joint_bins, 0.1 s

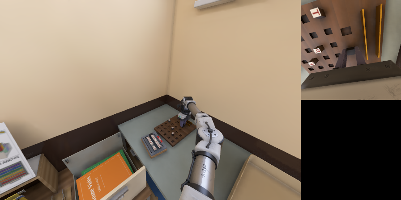R joints 20 90 -97 41 -85 85 -37, 939 -1 839, 0 -1 -100, 85 -53 1, 25. Torso joints 609. Base. Camera 255 32 1426, 82 30 -49, 35 -94 0

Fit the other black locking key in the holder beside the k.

128 130 129 129 129 130 128 0 128 128 128 128
